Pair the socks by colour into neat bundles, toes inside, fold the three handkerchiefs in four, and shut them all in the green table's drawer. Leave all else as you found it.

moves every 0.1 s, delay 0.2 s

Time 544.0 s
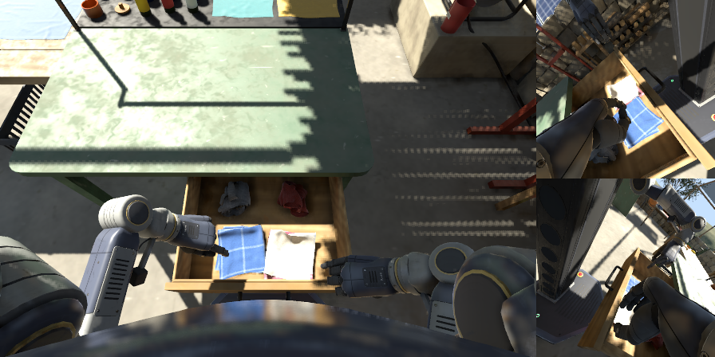C564 R543659258500600501400500500023t515525625i521562626m504563625r488564622l472605602e542605192 L457671284485599498401485500000t532422594i529390622m505460564r490463559l478463555e429620214 E500564

R494507479499500500500t501512496i500492497m500496498l500499501e489480487 L501518496495501506500
R493509479t500503500i501500500m500499500l500494503 L501519495495501507500
R493510480t500501501l500491505 L501519494495501508500
R493511481t499497502l500494503 L501519494495501508500
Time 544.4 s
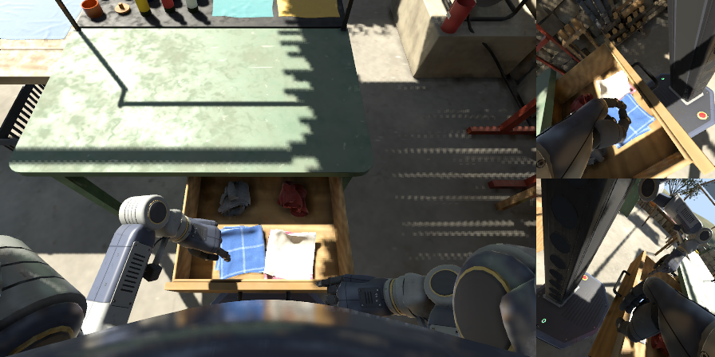C564 R541661250500600500400500500009t516534623i521556624m504560624r488561622l472604602e539598187 L457678282478597491403478502000t532422594i529390622m505460564r490463559l478463555e429622216 E500564

R494513484t500501500i500499500m500499500l500494503 L500518494496501508500
R496514488t501512496i499493498m500496499l501488503 L500517494497501508500
R497514492t500503499i499499499m500499499l500495502 L500516495498501507500
R498515496t500498501i500503501m500501501l500473502 L500514496499501506500
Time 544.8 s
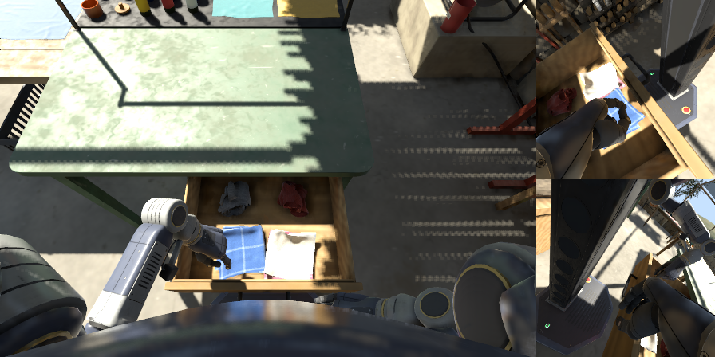C564 R538668242500600500400500500008t515535624i521557625m504559625r488560622l472592608e536589182 L457687279464592484407464506000t532422594i529390622m505460564r490463559l478463555e429623220 E500564

R500516498t499494502m500502501l499477501 L499511497499501506500
R501518499l502479499e499508505 L498510497500501506500
R500519500l501492498 L498509497500501506500
R500519500 L497508497499501505500
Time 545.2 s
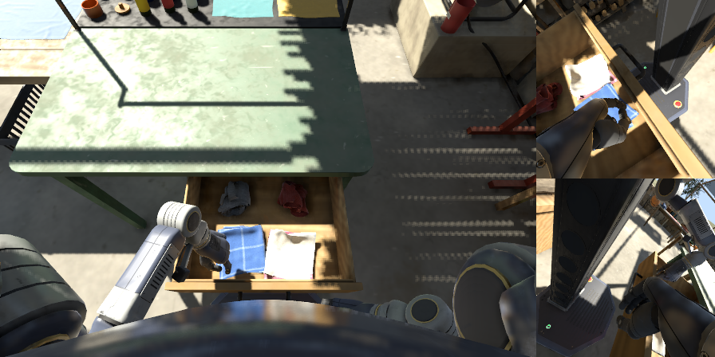C564 R538674241500600500400500500011t515534624i521560626m504560625r488560622l472568610e536590183 L456692278456588484410457508000t532422594i529390622m505460564r490463559l478463555e429624222 E500564

R500519500 L497507498499501504500
R500518500 L497506498500501504500
R500517500 L497505498500501504500
R500515499 L497504498500501503500
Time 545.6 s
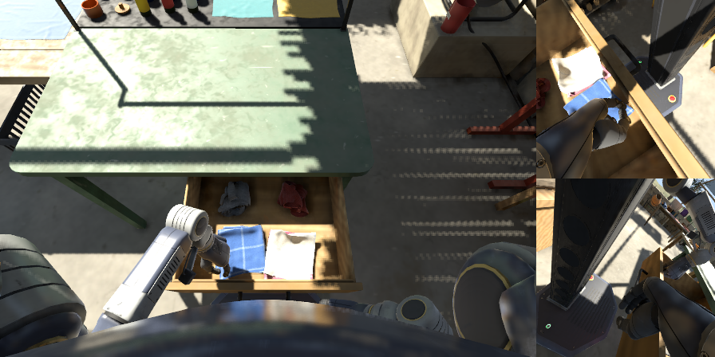C564 R537683241500600500400500500011t515534624i521560626m504560625r488560622l473563609e537594185 L455695277449585484414450509000t532422594i529390622m505460564r490463559l478463555e428624223 E500564

R501511500 L499503499500500502500
hold
hold
R500500499
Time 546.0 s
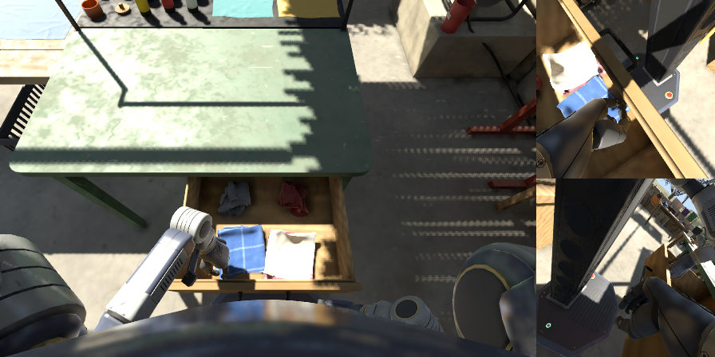C564 R538689241500600500400500500011t515534624i521560626m504560625r488560622l472563609e538597187 L454697276446582484416447510000t532422594i529390622m505460564r490463559l478463555e428624223 E500564

hold
L500502500
L501507501
L502509501
L501508501
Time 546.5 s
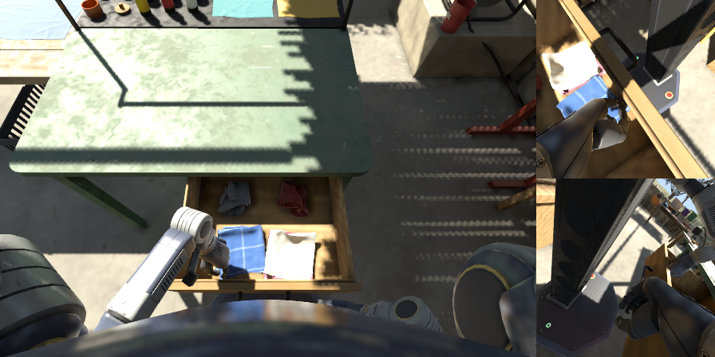C564 R538689241500600500400500500011t515534624i521560626m504560625r488560622l472563609e538597187 L454699276446582484416447510000t532422594i529390622m505460564r490463559l478463555e429624224 E500564

L500506501
L500504500
hold
Li499498499
